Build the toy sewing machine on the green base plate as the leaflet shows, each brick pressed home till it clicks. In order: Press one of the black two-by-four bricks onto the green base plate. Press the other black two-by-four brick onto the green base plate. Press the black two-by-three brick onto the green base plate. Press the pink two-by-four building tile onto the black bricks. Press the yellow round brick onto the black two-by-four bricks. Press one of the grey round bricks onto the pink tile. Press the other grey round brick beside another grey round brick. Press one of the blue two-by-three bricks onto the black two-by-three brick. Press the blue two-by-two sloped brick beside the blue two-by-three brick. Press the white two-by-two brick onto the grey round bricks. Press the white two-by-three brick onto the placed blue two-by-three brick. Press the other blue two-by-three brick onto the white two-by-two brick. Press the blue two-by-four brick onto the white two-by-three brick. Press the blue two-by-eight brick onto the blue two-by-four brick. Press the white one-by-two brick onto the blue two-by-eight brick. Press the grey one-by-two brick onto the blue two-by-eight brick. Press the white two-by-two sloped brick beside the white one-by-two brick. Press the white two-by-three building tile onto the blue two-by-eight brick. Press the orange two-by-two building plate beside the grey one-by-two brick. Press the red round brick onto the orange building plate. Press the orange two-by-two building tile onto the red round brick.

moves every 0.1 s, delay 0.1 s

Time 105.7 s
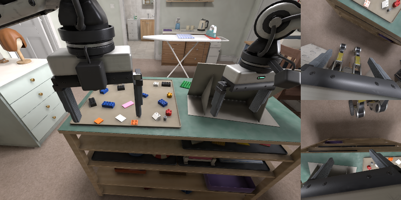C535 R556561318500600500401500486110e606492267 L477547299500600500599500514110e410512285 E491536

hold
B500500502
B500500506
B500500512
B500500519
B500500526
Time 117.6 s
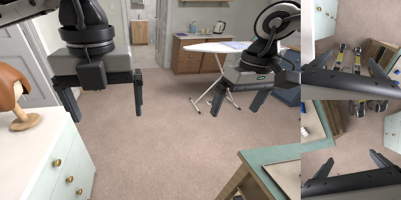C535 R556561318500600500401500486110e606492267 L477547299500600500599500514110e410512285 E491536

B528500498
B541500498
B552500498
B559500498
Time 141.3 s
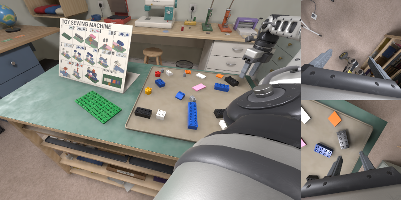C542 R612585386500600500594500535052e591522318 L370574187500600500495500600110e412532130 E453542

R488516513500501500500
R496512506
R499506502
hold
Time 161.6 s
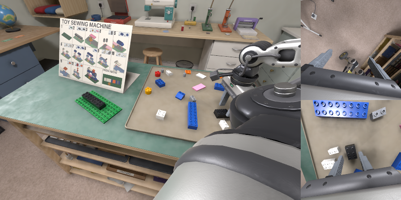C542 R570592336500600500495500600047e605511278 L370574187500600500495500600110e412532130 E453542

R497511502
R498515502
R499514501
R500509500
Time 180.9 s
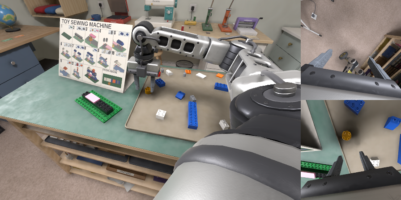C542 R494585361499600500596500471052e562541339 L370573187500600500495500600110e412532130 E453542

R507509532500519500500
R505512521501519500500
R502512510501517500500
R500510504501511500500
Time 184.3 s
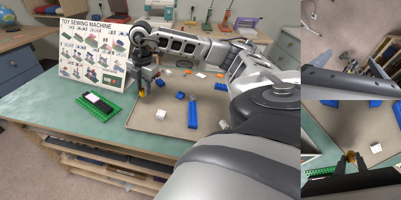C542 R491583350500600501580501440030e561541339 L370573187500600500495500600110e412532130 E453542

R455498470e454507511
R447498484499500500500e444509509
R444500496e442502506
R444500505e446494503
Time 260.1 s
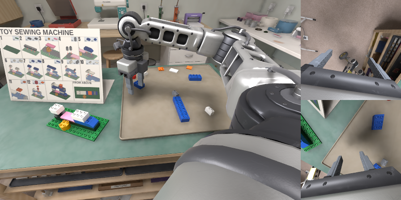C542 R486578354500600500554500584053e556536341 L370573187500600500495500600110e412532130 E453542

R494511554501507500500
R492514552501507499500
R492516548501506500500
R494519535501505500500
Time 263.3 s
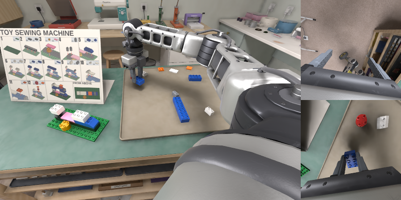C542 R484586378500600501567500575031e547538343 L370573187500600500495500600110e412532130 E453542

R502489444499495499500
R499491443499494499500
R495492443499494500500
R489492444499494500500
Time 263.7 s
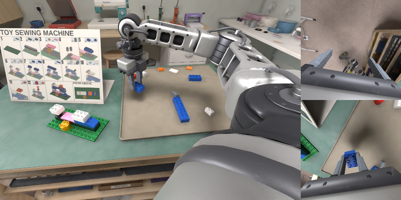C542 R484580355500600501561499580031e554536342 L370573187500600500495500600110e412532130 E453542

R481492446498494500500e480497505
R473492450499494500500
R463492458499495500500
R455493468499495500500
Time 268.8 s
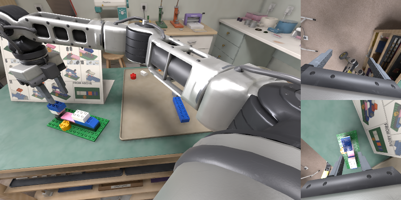C542 R425571332499600500531500595043e494529333 L370573187500600500495500600110e412532130 E453542

R558499495499497499500
R559501497499497499510
R559502499499497499500
R558502501499497499500
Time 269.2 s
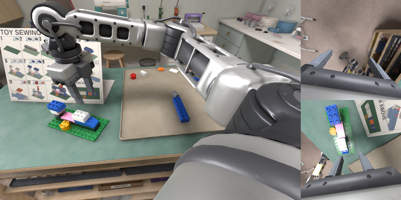C542 R450570330499600500528500596053e516530342 L370573187500600500495500600110e412532130 E453542

R558503505499497499500
R558503508500497499500
R558504511500497499500
R557504513499497499500
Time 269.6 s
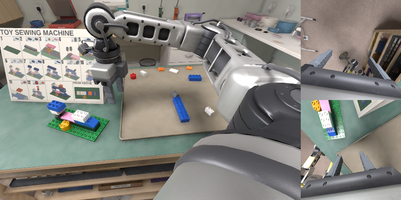C542 R474571332500600501523499597053e540532344 L370573187500600500495500600110e412532130 E453542

R556504517499497500500
R554505520500497500500
R552506523500497499500
R551506526500497499500
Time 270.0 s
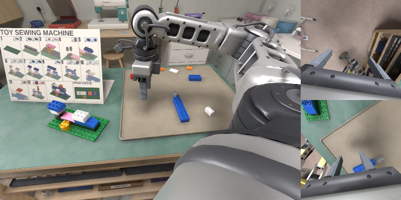C542 R497573340499600500519500598053e566532337 L370573187500600500495500600110e412532130 E453542

R549506530500498499500
R547506532500498500500
R545507535500497500500
R543508537500497500500
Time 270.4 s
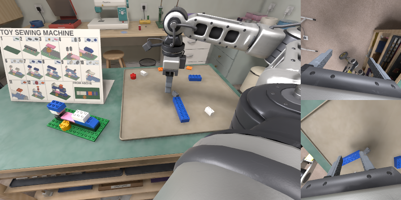C542 R518576353499600500515500599053e583530326 L370573187500600500495500600110e412532130 E453542

R541508540500497499500
R539508542500497499500
R537508543501497500500
R535509545501497500500
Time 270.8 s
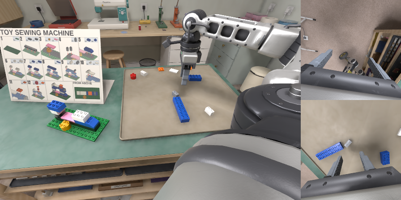C542 R536579370500600499511501599053e588529321 L370573187500600500495500600110e412532130 E453542

R533509547501497500500
R530510547500497500500
R528512547501497499500
R526515544501497499500
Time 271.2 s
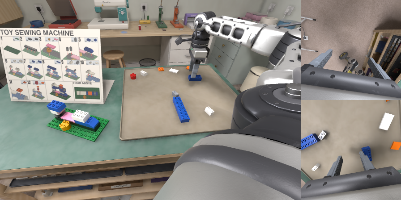C542 R550583389499600499507501600053e585530325 L370573187500600500495500600110e412532130 E453542

R519518532501497500500
R511518519
R503513509
R500507503
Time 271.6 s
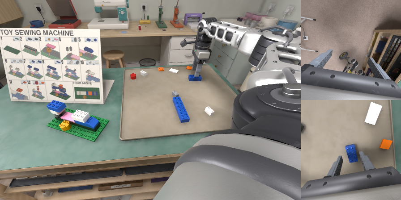C542 R558590401500600500504500600053e577533331 L370573187500600500495500600110e412532130 E453542

hold
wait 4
R499500500
hold
hold
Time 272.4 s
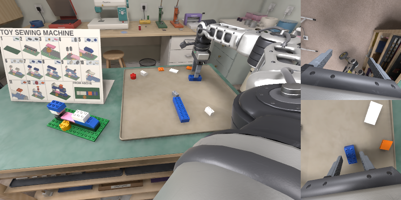C542 R558591401500600500504500600053e576534331 L370573187500600500495500600110e412532130 E453542

hold
R499505500
R498511500
R498515500
R499514500
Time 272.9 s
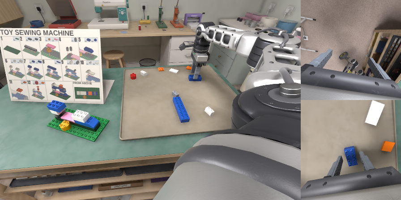C542 R557594401500600500504500600053e576534331 L370573187500600500495500600110e412532130 E453542

R500510500
R501505500
hold
hold
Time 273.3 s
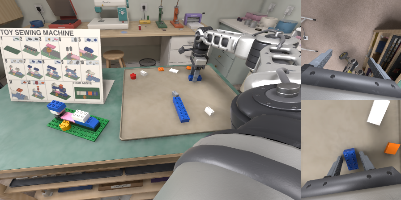C542 R557598401500600500504500600053e576535332 L370573187500600500495500600110e412532130 E453542

R500500500500500500460
R500500500500500500460
R500500500500500500460
R500500500500500500490
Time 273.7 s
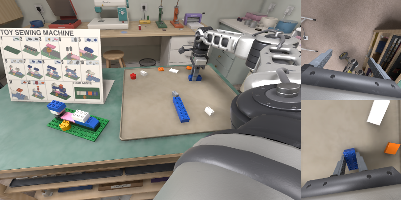C542 R557598401500600500504500600031e576535332 L370573187500600500495500600110e412532130 E453542

R500500500500500500490
R500500500500500500490
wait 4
R499487499
R496473496
R486466487500501500500
R475466478
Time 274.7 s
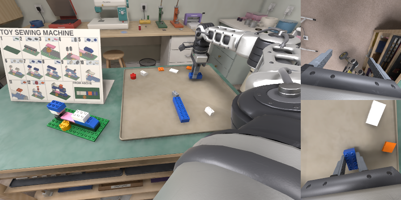C542 R556593400500600500504500600031e577534331 L370573187500600500495500600110e412532130 E453542

R468472470499502499500
R464480465499503500500
R460486464499504500500
R459489464499504500500
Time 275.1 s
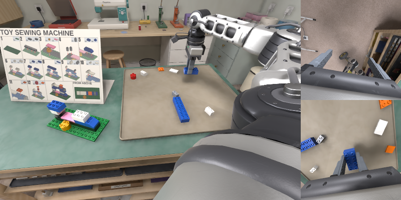C542 R544581389501600500507499600031e581531328 L370573187500600500495500600110e412532130 E453542

R458490464499503501500
R457491465500503501500
R456491465500503500500
R456492466499503500500
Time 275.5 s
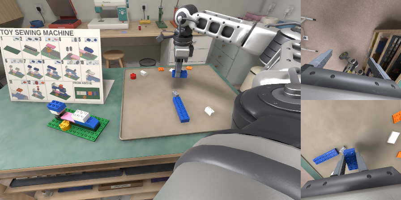C542 R526576374500600501512499599031e581531328 L370573187500600500495500600110e412532130 E453542

R456493467499503500500
R455493469499504501500
R454493470500504501500e471503517
R454494470500503500500e467501517
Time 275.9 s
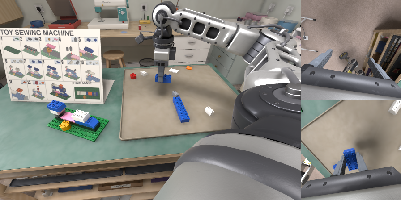C542 R507573360500600500517500599031e572534334 L370573187500600500495500600110e412532130 E453542

R453495471500503500500
R452496472499503500500
R452496473499503500500
R452497474500503500500
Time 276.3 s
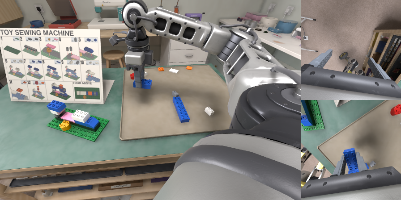C542 R487570348500600500521500598031e556535341 L370573187500600500495500600110e412532130 E453542

R451498475500504500500e453493507
R450498476500504501500e452487504
R450498477500503501500e452486500
R450500478500503501500e452489495
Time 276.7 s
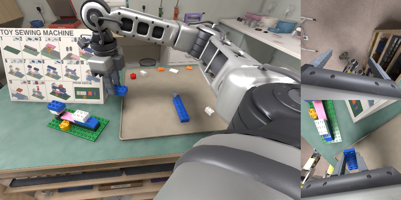C542 R466569337501600500527500596031e535532344 L370573187500600500495500600110e412532130 E453542

R450502479500503501500
R452505480500503500500
R462509485
R476515490500502501500
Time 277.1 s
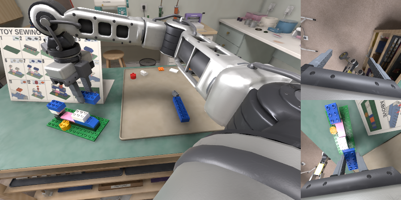C542 R445570328501600500531500595031e514529341 L370573187500600500495500600110e412532130 E453542

R489515495
R497510498
R500505500
R500503501
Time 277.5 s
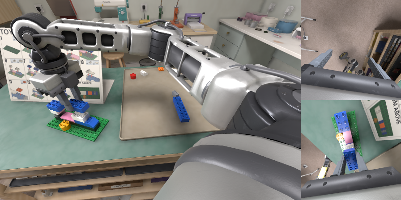C542 R438575325500600500533500594031e508531340 L370573187500600500495500600110e412532130 E453542

hold
hold
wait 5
R501500500
hold
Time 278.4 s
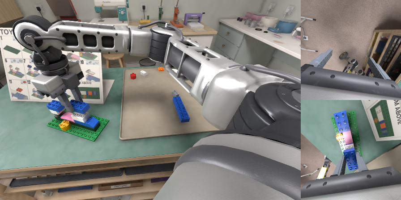C542 R438576326500600500533500594031e508532340 L370573187500600500495500600110e412532130 E453542

hold
hold
R500505499
R500511499
R500513500
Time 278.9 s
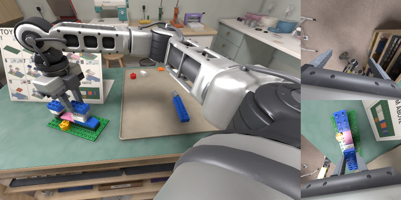C542 R438577325500600500533500594031e508532340 L370573187500600500495500600110e412532130 E453542

R499511500
R499508500
R500506500
R500506500
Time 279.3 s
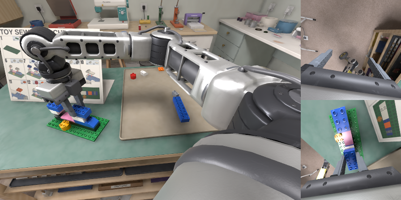C542 R438581325500600500533500594031e508534340 L370573187500600500495500600110e412532130 E453542

R500506500
R500508500
R500511500
R500513500
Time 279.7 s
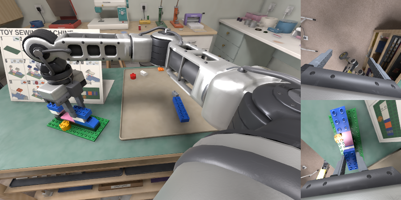C542 R438583326499600500533500594031e508535340 L369573187500600500495500600110e412532131 E453542

R500513500
hold
hold
R500507500
R500502500500500499515
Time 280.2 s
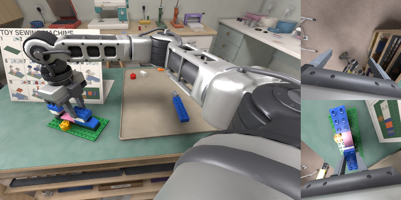C542 R437583326500600500533500594031e508535340 L369573187500600500495500600110e412532131 E453542

R501500500500500499512
hold
R500498500
R500498500
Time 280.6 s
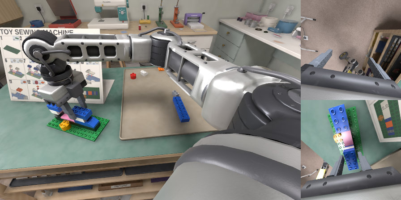C542 R438583325501600500533500594043e508535340 L370573187500600500495500600110e412532130 E453542

R501487500
R505475501
R521471505500503500500
R537474507500507500500
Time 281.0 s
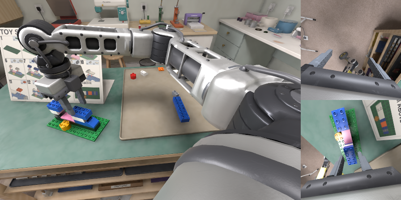C542 R440576326500600500533500594043e509533340 L370573187500600500495500600110e412532130 E453542

R548483510500513500500
R553492510500517500500
R555499510500519500500
R555503511500519499510
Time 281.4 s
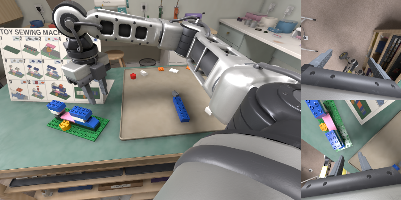C542 R460570330499600500551500586043e527530344 L370573187500600500495500600110e412532130 E453542

R555505511499520499500
R555507510499520499500
R554509510500519500500
R553510510500519500500
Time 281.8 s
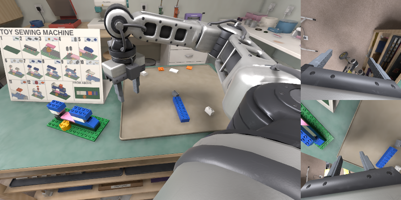C542 R484572334500600500574500568053e551532342 L370573187500600500495500600110e412532130 E453542

R553512510500519499500
R553514510499519499500
R553516510499519499500
R552517510500519500500
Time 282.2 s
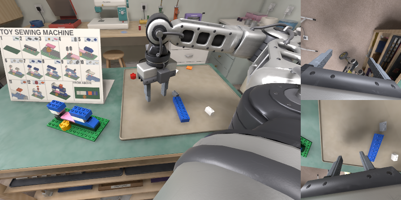C542 R506578338500600500590501544053e575532332 L370573187500600500495500600110e412532130 E453542

R549519510501519500500
R545521509500519500500
R532522507500515499500
R519520504500510499500e510500488
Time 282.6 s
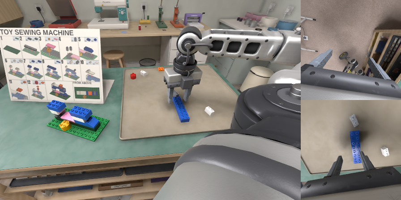C542 R526586342499600500598501518053e592528316 L370573187500600500495500600110e412532130 E453542

R508514502
R502506501
R500502500500500500500
hold
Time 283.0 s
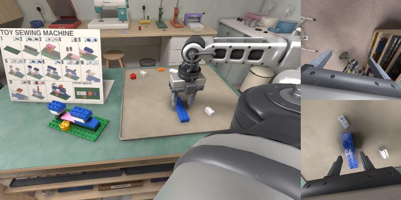C542 R530591343500600500599500512053e595528313 L370573187500600500495500600110e412532130 E453542

hold
R500506499
R499512498
R499515498
R500514500
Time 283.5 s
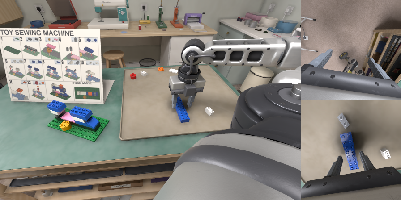C542 R529594342500600500599500512053e595528313 L370573187500600500495500600110e412532130 E453542

R500509500
R500504500
R500501500
hold
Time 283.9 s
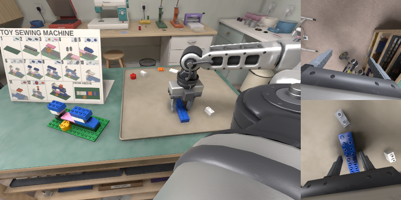C542 R529598342500600500599500512053e594528314 L370573187500600500495500600110e412532130 E453542

R500500500500500500460
R500500500500500500460
R500500500500500500460
R500500500500500500490
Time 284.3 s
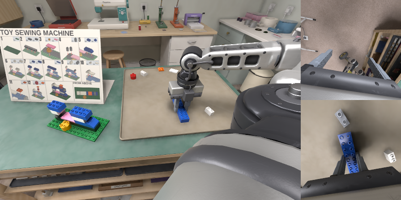C542 R529598342500600500599500512031e594528314 L370573187500600500495500600110e412532130 E453542

R500500500500500500490
R500500500500500500490
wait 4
R498488500
R495475500
R484466498500498500500
R472464495500494500500
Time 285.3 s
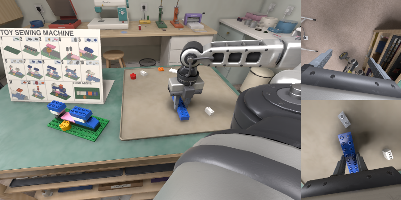C542 R528593342500600500599500512031e594528314 L370573187500600500495500600110e412532130 E453542

R462468494500489500500
R455475494500485500500
R451481493500483500500
R450484492500483500500
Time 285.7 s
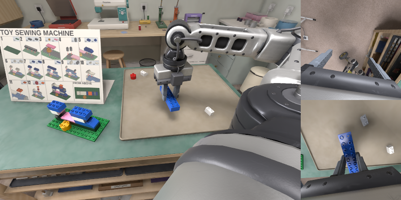C542 R513580340500600500596500526031e584530325 L370573187500600500495500600110e412532130 E453542

R449486493500483500500
R449488493500483500500e447499526 Le500501500
R448489493500483500500
R449490492500483500500
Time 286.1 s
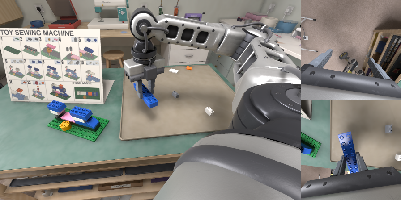C542 R492573337500600500587500550031e562532339 L370573187500600500495500600110e412532130 E453542

R448492492500482501500
R448493492500483501500
R448494492500483501500
R448496493500483501500
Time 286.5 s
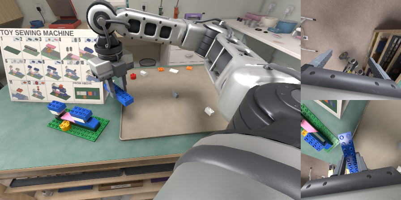C542 R470570334501600500571500570031e539531344 L370573187500600500495500600110e412532130 E453542

R448498493500483501500
R448500493501483501500
R448502493501483500500
R450505493500483500500
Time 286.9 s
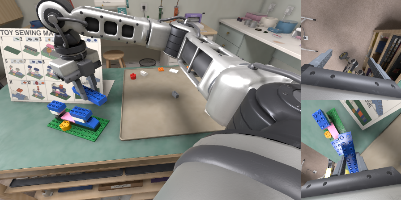C542 R447568331500600500551500586031e516530342 L370573187500600500495500600110e412532130 E453542

R462511495500487501500
R476515497500492501500
R489514500500496501500
R496510500
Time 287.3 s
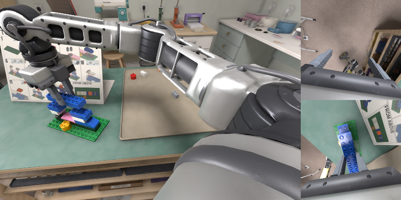C542 R431572328501600500533500594031e501531337 L370574187500600500495500600110e412532130 E453542

R500506500
R500503501
hold
hold
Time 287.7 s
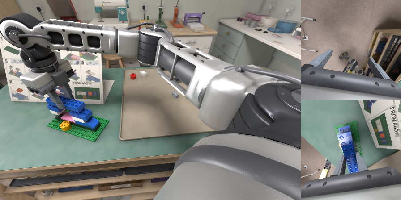C542 R430575328500600500532500595031e500532336 L370574187500600500495500600110e412532130 E453542

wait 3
R500502499
R500504498
R500506499
R501506500
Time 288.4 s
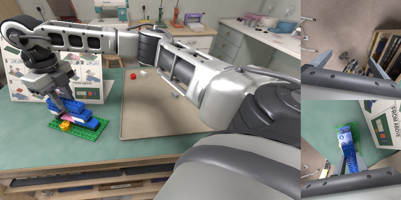C542 R430576328500600500532500595031e500532336 L370574187500600500495500600110e412532130 E453542

R501506500
R500506500
R500509500
R500513500
